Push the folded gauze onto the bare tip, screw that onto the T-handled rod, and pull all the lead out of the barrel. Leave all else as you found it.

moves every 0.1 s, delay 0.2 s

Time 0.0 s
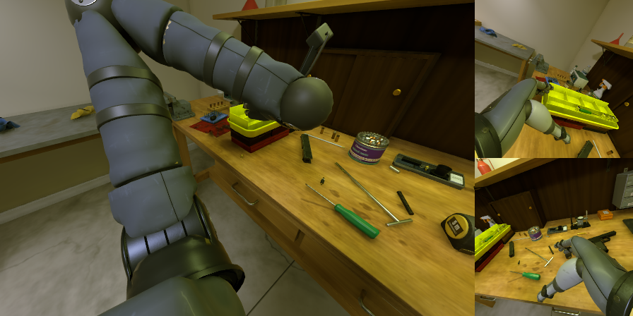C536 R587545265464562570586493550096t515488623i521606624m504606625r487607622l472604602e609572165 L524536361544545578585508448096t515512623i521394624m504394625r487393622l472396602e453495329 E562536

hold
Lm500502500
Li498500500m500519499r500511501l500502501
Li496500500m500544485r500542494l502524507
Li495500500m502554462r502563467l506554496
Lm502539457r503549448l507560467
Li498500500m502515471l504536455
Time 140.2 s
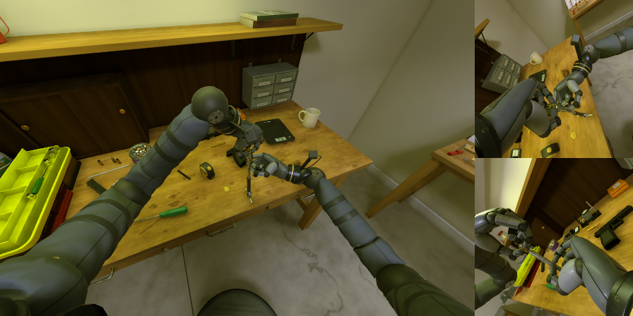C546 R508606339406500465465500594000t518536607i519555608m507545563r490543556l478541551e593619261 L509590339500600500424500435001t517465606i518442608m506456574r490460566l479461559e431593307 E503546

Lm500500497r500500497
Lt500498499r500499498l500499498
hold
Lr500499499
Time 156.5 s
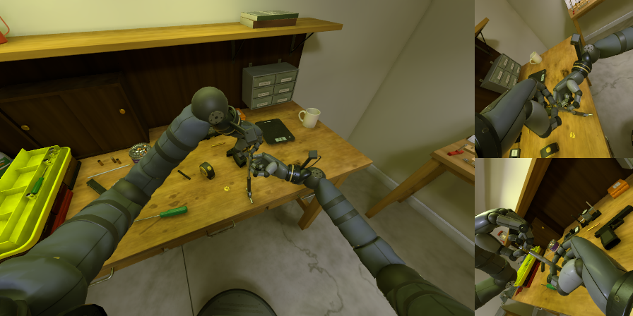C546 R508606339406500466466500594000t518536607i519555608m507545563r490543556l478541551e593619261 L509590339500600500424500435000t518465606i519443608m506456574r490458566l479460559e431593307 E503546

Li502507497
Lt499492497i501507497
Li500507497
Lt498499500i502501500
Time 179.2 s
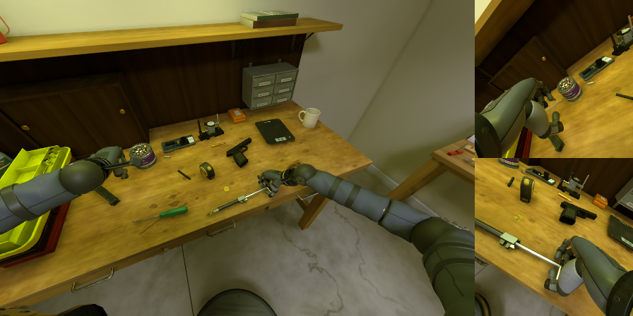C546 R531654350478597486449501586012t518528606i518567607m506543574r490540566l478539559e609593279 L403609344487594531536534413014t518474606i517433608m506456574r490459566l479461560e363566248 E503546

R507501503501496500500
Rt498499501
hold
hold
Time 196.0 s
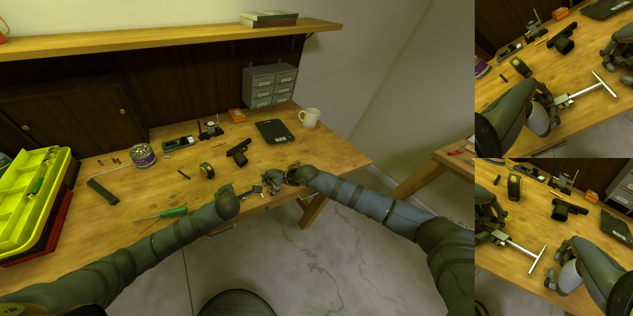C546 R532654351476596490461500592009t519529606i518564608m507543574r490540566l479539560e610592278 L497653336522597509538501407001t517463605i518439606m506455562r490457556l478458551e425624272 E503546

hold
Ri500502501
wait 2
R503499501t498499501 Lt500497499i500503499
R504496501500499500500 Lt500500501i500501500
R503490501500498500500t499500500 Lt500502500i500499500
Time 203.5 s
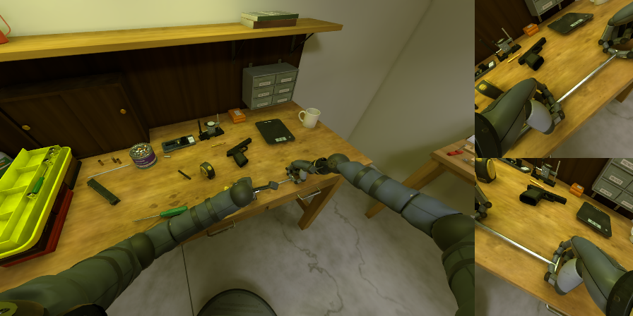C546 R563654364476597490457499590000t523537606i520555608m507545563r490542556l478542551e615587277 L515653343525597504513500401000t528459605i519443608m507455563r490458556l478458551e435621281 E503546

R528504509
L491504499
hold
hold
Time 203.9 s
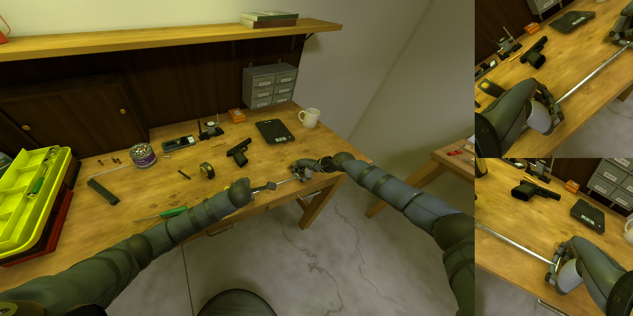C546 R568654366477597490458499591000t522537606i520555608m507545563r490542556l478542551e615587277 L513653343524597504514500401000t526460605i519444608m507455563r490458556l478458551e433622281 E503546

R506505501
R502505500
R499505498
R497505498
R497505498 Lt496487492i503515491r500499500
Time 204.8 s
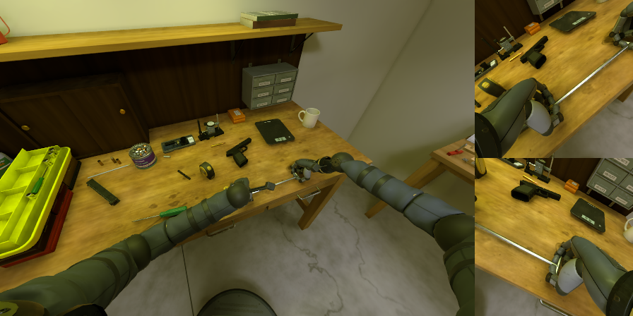C546 R567654365477597490460499592000t520537606i519555608m507545563r490542556l478542551e615587277 L512653343524597504514500401000t524461605i519445608m507455563r490457556l478458551e432622280 E503546

R498505499t500504498i501496498 L498503501t499497498i501504498
R498505499t500499500i500501500r500499500 Lt500501500i500499500
R498504498t500498500i500502500r500499500 L499502501t499502500i499498500
R497501498t500496501i500503500 L500501501t499503501i499497500
R497496498t500495501i500504500 L501499501t499504501i499496500
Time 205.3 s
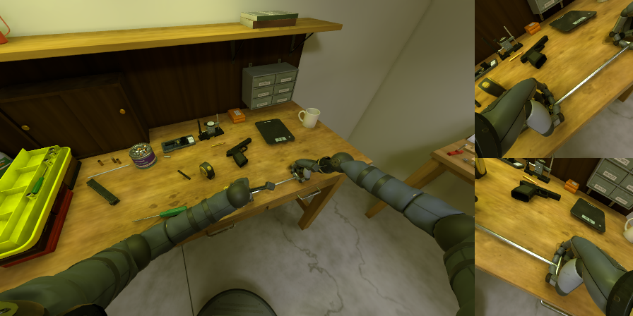C546 R566654365477597490460499592000t520536605i519555607m507545563r490542556l478542551e615587276 L512653343524597504514500401000t526463605i519443608m507455563r490457556l478458551e432622280 E503546

R500489500t499492501i499510500m500499505r500498503l501498504 L502493502t496513501i498486500m500501505r500502503l500500503
R504484503500501501500t498496500i499508500m500498507r500499506l500499503 L502487502t495515501i498484500m500502507r500501503l500501503
R511489505i499504500m500498508l501498505 L499483499500497500500t494510501i499491500m500501507r500502506l501502506
R517499507499501501500t498501500m500500506r500500503l500499503 L493482496500494501500t496502500i500499500m500500506r500500504l500501503
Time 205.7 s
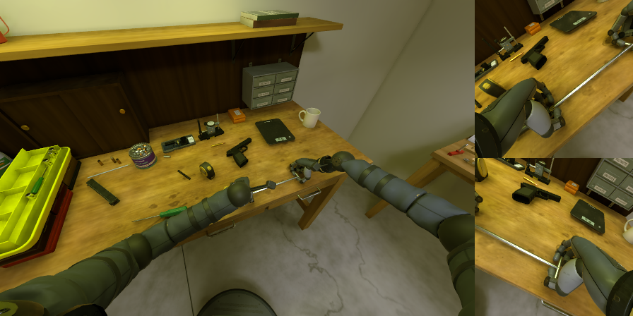C546 R567650365476597490461500592011t519528606i518565607m507544567r491540559l478541553e616585275 L513651343524597503514500401017t522475606i517430608m507457568r490458559l478459553e433621281 E503546

R516509507499501500500r500500502 L483487492500489501500t497499500r500500504l500500503
R510515504t499500500m499500502r500500502l500500502 L475494489500485500500r500500502l500500502
R504513502 L472502488500486500500r500500502e488505488
R501508501m500500501r500500502 L475507489500489500500
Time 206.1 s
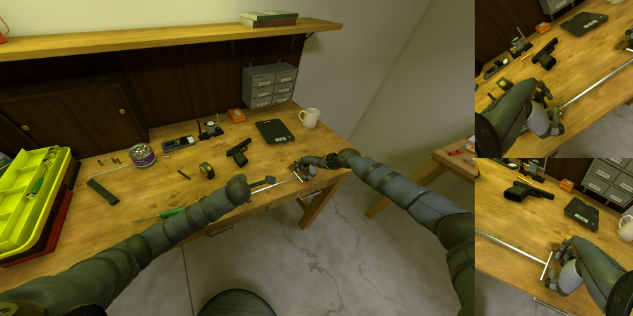C546 R572652367475596489462500592011t518529606i518565607m507544573r491540563l478540556e615586276 L507645341523597506526500403020t517477607i517429608m507457573r490459563l478460557e433621280 E503546

Rr499500502l500500502 L483509492499494501500m500500501r500501501l501500501
L492508496r500501501
R500504500i499500501r500500501 L497506500r500501501l500501501
Rt499500501l501500501 L499503501500500500500
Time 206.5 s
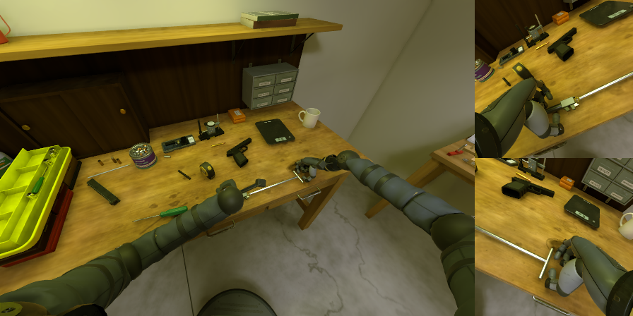C546 R573654368476596490462500592010t518529606i518565607m506544574r490540565l478539559e614587277 L499648337522597509539500408019t517477607i517429608m507457574r490459565l479460559e428624276 E503546

hold
hold
Rt499500501
hold
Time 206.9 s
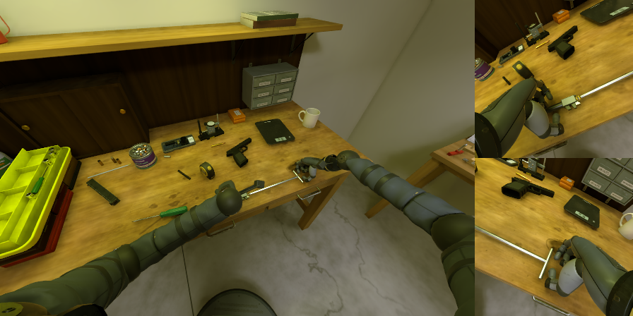C546 R573654368476596490462500592010t518529606i518565608m506544574r490540566l479539560e614587277 L498649337522597509539500408019t517477607i517429608m507457574r490460566l479461560e427624275 E503546

Ll501500500
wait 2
R499505499t499499502 L501503501t500495499i500505500
R499505498500501500500 L501506501
L501509501500501499500t500496500i500505500
R498505497i500501500 L501511502i500505500
L500509501t500499500i500505500
L501506500t501498500i501505500
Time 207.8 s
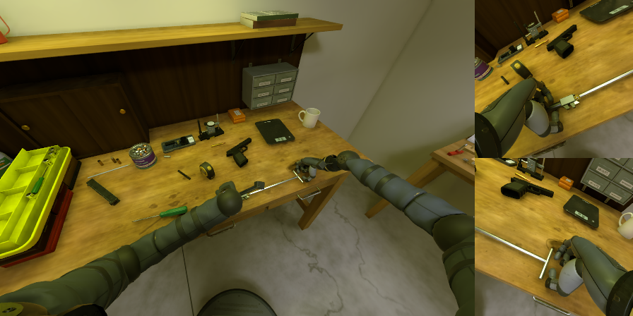C546 R573654367475596490463500593010t517529606i517565608m506544574r490540566l479539560e615587276 L499651337523597509538500407012t517472606i517435608m507457574r490460566l479461560e427624274 E503546

L500504500t501497500i501505500
Ri500499500 L500503500t500496500i500499500
R498505498t501497502 Lt500496500i500499500
R496505497 Lt500496500
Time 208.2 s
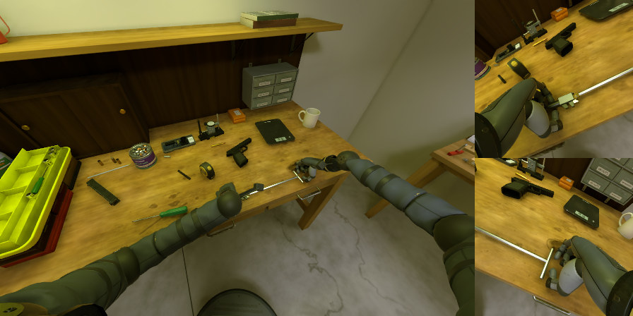C546 R573654367476597490463500593010t516530606i517566608m506544574r490540566l479539560e615587276 L499653337523597509538500407006t518470607i518439608m507457573r490460566l479461560e427624273 E503546

R492505496 Lt500497500
R489505494t502497502e502498499 Lt500497500
R487505493t502497502 Lt500499498i500504498
R486505493 Lt501493495i502510495m500500498r500499498l500500498
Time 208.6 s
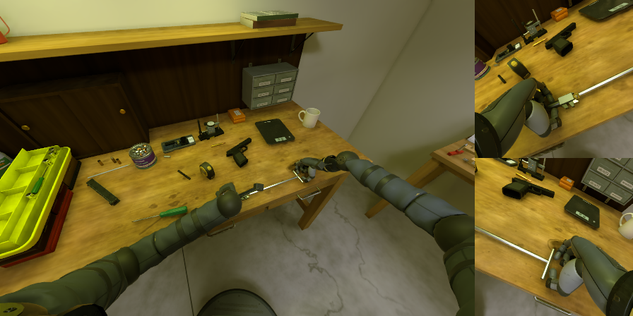C546 R571654367476596490463500593010t516529606i517565608m506544574r490540566l479539560e615587276 L499653337523597509538500407003t518466607i518438608m507457573r490460566l479461560e427624273 E503546

R484505493500500500500t502497502 Lt502487492i503514492m500500497r500500497
R484505493 Lt502485492i503514492m500500497r500500497l501500497
R484505492 Lt502485492i502514493m500500497r500500497
R482505492 Lm500500497r500500497l501499497
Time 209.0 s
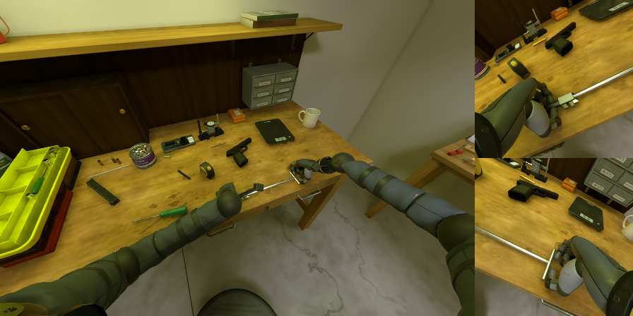C546 R566654364476597491463500593011t517529606i517565608m506544574r490540566l479539560e616586276 L498653337522597509538500407001t518464605i520441606m507457570r490460564l479461558e427624273 E503546

R480505492 Lm500500497r500500497
R479505491 Lm500500497r500500497l500500498
R479505491t504498503i500501500 Lm500500497r500499497l500500498
R479505491
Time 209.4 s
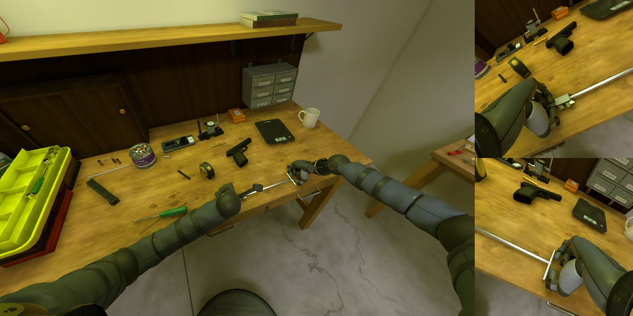C546 R561654363476597491463500593011t516528606i517565608m506544574r490540566l479539560e616586276 L498654337522597509538500408000t516464605i518441607m507457567r491460560l479460554e426624273 E503546

R479505492 Li503514492m500499498r499499498l500499498
R480506493t505498502
R481506493t506497502
Ri500500501 Lm500499499r500499499l500499499
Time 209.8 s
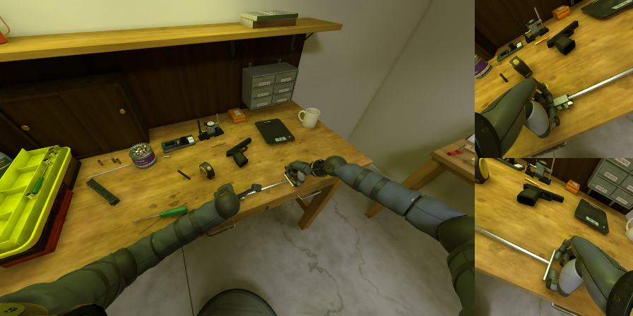C546 R559653361476597491464500593011t515529606i517566607m506544574r490540566l479539560e616586275 L496654337522597509539500408000t516463605i518441606m507456564r490459557l479460552e425625272 E503546

Rt507497503 L509500502
hold
hold
R480506493t508498502i500500501
R476506491 L508500502
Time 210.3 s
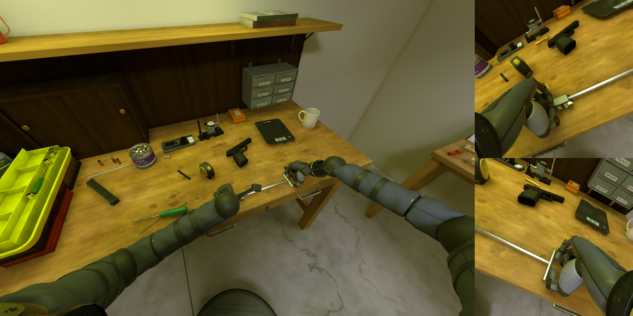C546 R559653361476597491464499593011t515529606i517565607m506544574r490540566l479539560e616587275 L496654337522597509539500408001t516463604i518441606m507455562r490458556l478459551e425625272 E503546

R469506488t509498502 L507500501
R463506486i500500501 L506500500
R460506484499497501500t509498502 L506500500
R459506483e492505506 L506500500
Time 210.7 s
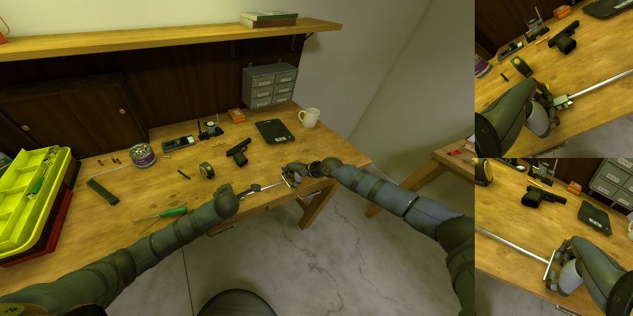C546 R553653359476597491464499593011t516528606i517565607m506544574r490540566l479539560e615587276 L495654337522597509539500408001t516463604i518440606m507455562r490458556l478459551e424625272 E503546

R460506483t510499502 L507500501
R461506484498497500500 L508500501
R464506485i500500502
R467505486499498501500
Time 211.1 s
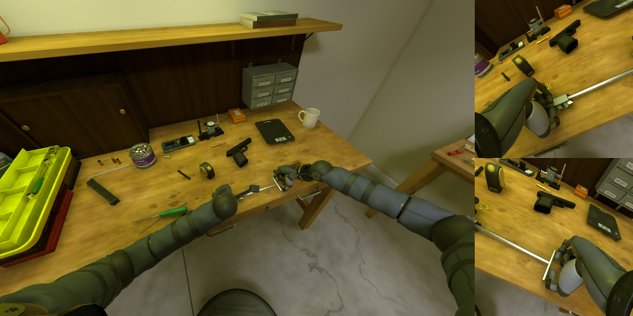C546 R544654355476597491463500593011t516528607i518565607m506544574r490540566l479539560e613588277 L495654336522597509539500408001t516463604i518440606m507455562r490458556l478459551e424625272 E503546

R471505487i500501502
R473506488t510500501
R475506490
R482506493
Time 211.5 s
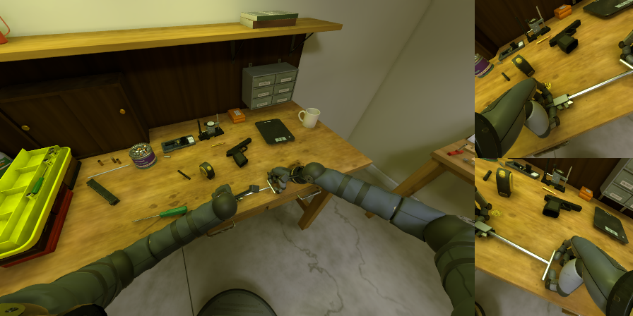C546 R536654352475596490462500593011t518527607i518564608m506544574r490540566l479539560e611590278 L495654336522597509539500408001t516463604i518440606m507455562r490458556l478459551e424625271 E503546

R496504497t503500500 Lt502490495i502511495r500499499
Rt501500500i499502502 Lt501495498i501507498l500499499
Rt495501500i499502502 Li501506498
Rt492501499 Lt501494497i502507497
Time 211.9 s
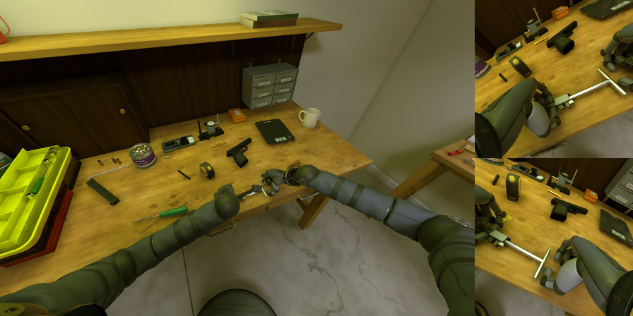C546 R532654351475596490461500592011t527528608i518564608m506544574r490540566l479539560e610591278 L497654336523597509538500407002t517464605i518441607m507455562r490457555l478458551e425625272 E503546

Rt492501499 Li501506497
Ri499503501 Ll500500501
Rt496499499
hold
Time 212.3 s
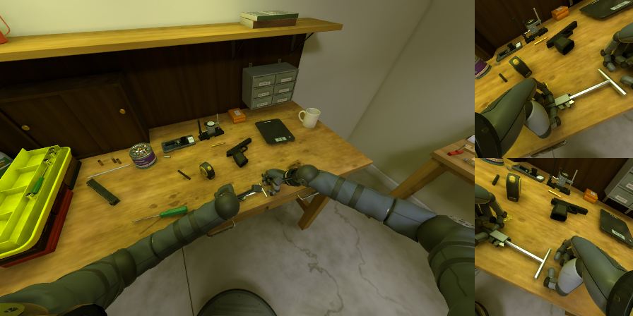C546 R532654351475596490461500592009t519530606i518565608m506544574r490540566l479539560e610591278 L497654336523597509538500407002t517465605i518441607m507455562r490457555l478458550e425625272 E503546

Rt497499500
Rt498499501i499502502
hold
Lt500496498i501505498
R501502500t499498502 Lt500498499i500502499
R502499500 Lt500501500i500499500
R503492500500497499500 Lt501502500i500498500
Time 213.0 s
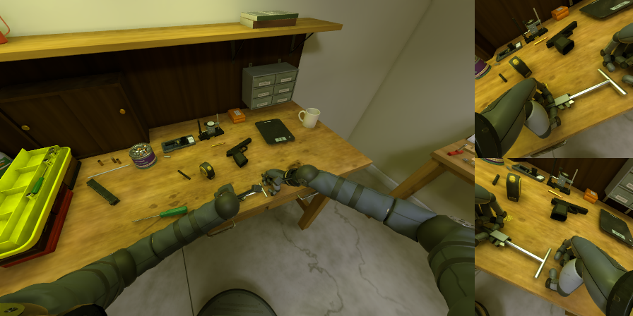C546 R532654351475596490462500592010t517529605i517565608m506544574r490540566l479539560e610592278 L497654336523597509538500407002t517465605i518441607m507455562r490457555l478458551e425625272 E503546

R501486500500494499500 Lt500503500i499497500
R491485496500489499500t501501499i500499499 Lt500504501i499496500
R481490491500484500500 L499499500t500508500i499491500m500501505r500503503l501502503
R476498489500483500500 L497495500t500510501i499490501m500502507r500502506l501503504
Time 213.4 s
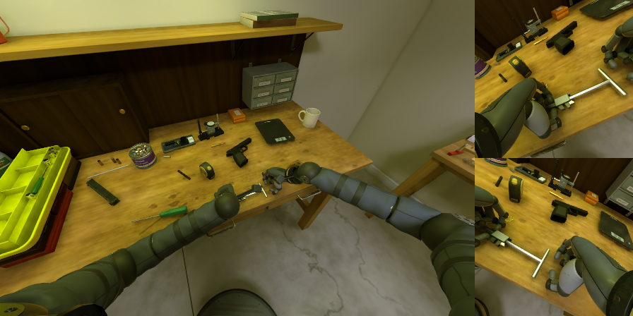C546 R533650350477597488456501590013t516528607i517567609m506544574r490540566l479539560e611588280 L497654336523597509538500407006t517468605i518438607m507455562r490457555l478458551e425625272 E503546

R477507490500485500500i500499499 L497490499i499495501m500502507r500501504l500501503
R483513492500491500500t501500500 L497484499500502500500t500502501m499500506r500500506l501502503
R493515496500496500500 L498481499500504500500t500499500i500501500m499500504l501502503e493494508
R503512501 L500483501500510501500i500501500m500500503r500500504l501501503
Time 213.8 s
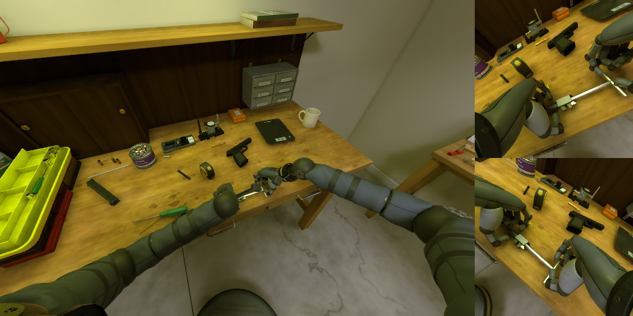C546 R523650346481597483437501578011t517529606i517566608m506544574r490540566l479539560e607590283 L496651336523597509537499407020t517478606i517429608m507457570r490459560l478460555e424624272 E503546

R509508504500501500500 L503488502500516501500
R516507505500503500500 L503494503500518500500r500500502l500500501
R520507506500504500500t496500500 L504498503500516499500l500500501
R522507506500505500500 L504500503500510499500
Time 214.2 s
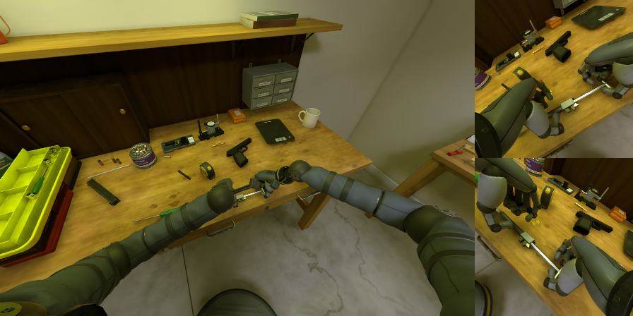C546 R524653347481597483436501577011t520529606i517566608m506544574r490540566l479539560e607590283 L497644336523597505521500402018t517476606i517430608m506457574r490460565l479461558e420621277 E503546

R520507506500505501500t495500501 L505500503500504500500l500499501
R516507504500503501500t494500501 L509500504
R512507503500502500500 L514501506
Rt494499500 L520502508
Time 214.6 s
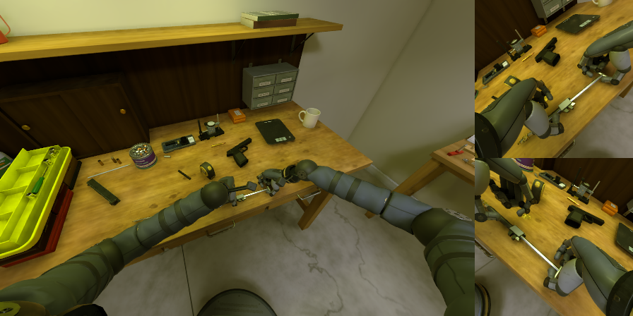C546 R531653349480597484441501581010t520529606i517566608m506544574r490540566l479539560e609590281 L498644337524597502509500400018t517476606i517430608m506457574r490460566l479461559e419619278 E503546

L523503509
R504506500 L521506508
L517509507e513499506
L511508505
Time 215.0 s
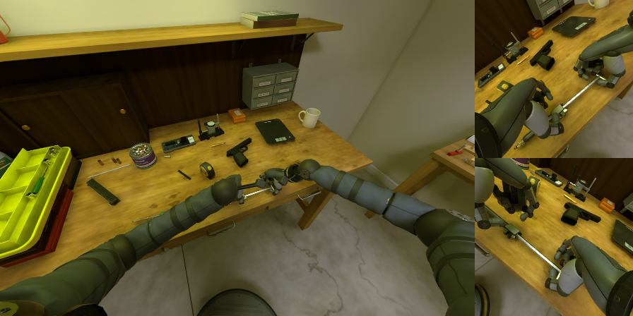C546 R533653350480597484443502582011t517529606i517566608m506544574r490540566l479539560e610589281 L505644340524597502509500400018t517476606i517430608m506457574r490460566l479461560e425620280 E503546

R502504499t498499501 L506506503
Rt499499501 L503504501
Rt499499502
Ri500500501
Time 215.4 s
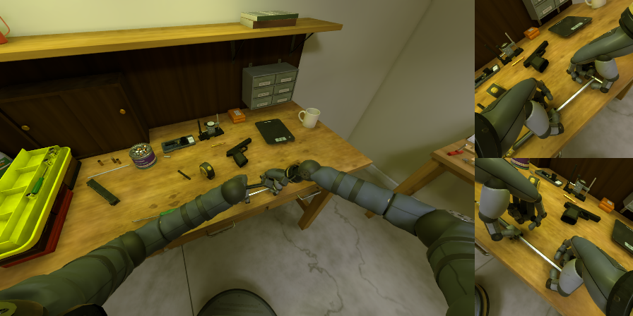C546 R533654350480597485442501582010t516529606i517565607m506544574r490540566l479539560e610590280 L510648342524597502509500400018t517476606i517430608m506457574r490460566l479461560e430620282 E503546

Rt500499502 L500500500500501500500
hold
Ri500499500 L500501501
Rt500498501
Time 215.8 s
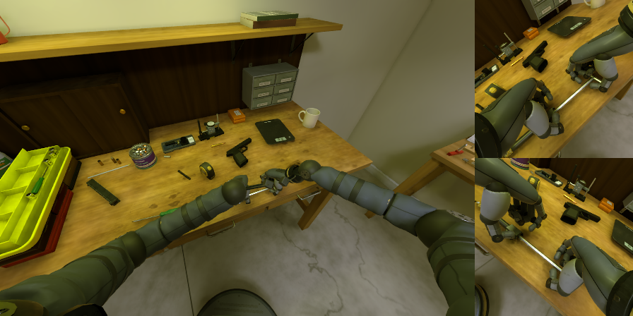C546 R533654350480597485442501582010t516530606i518565608m506544574r490540566l479539560e610589280 L510648342524597502508500400018t517476606i517430608m506457574r490460566l479461560e429620282 E503546

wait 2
Rt501498502
Rt501497502
Ri500501501
hold
Rt500502501i500496500 Lt500496500i500504500
Rt500504500i500495500 L502503500500499500500i500505500
L505506500500498500500t500496500i500505500
